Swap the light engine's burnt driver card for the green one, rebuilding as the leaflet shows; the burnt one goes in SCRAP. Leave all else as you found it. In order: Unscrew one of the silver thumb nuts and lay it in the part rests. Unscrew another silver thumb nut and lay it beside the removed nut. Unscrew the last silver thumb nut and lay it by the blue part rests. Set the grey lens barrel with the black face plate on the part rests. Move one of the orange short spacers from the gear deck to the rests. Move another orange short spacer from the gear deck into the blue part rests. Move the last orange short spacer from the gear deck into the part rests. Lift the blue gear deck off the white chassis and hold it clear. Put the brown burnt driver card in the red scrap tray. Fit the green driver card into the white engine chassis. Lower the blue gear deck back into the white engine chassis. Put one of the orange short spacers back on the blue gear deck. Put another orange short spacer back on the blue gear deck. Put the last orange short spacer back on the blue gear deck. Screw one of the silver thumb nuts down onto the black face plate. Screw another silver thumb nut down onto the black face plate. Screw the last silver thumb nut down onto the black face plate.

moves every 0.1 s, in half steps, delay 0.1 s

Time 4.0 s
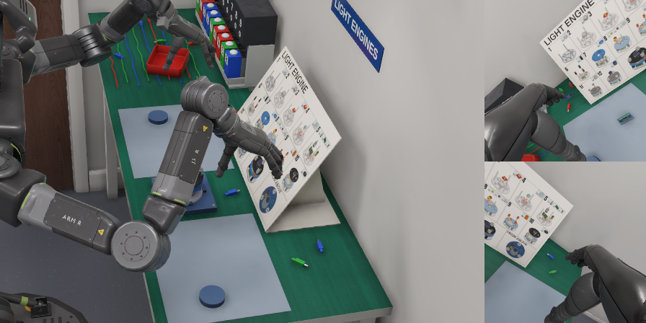C537 R522751571500600500597500525096t515488623i521606624m504606625r487607622l472604602e472756514 L485760691500600500403500475096t515512623i521394624m504394625r487393622l472396602e416766718

R498500501 L498500501
hold
hold
R498500499
Li498500500m500512501r500507501l500501501
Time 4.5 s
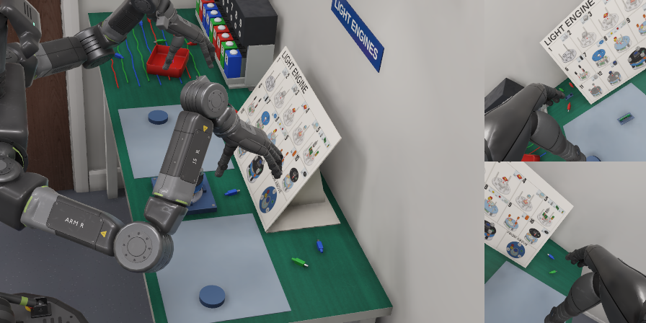C537 R522751571500600500597500525096t515488623i521606624m504606625r487607622l472604602e473757514 L485760691500600500403500475096t515512623i521394624m504394625r487393622l472396602e417767718

Li496500500m500543488r500533498l502518507
Li495500500m501558464r501561474l505549500
Lm502544455r502555453l507562474
Li498500500m502519466r499530452l504543454
Ll502516461
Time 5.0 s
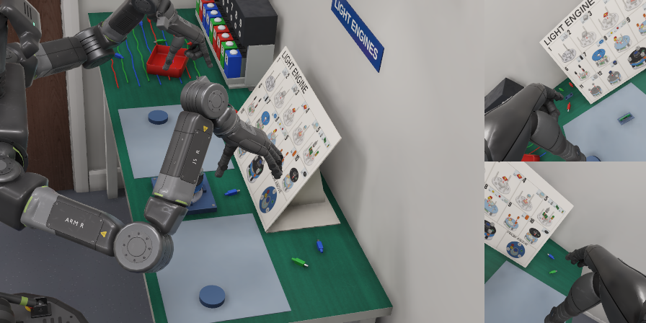C537 R522752571500600500597500525096t515488623i521606624m504606625r487607622l472604602e473757514 L485760691500600500403500475072t515512623i516396624m505454586r488458586l478456591e417767718

Lm500502493r501501489l500501483
Lm500501495r501500495
Rm500499500 Lr501500498l501500498
Ri498500500m500488501r500494501l500499500 Lr501500498
Ri496500500m500457488r500467498l502482507 Ll501500498
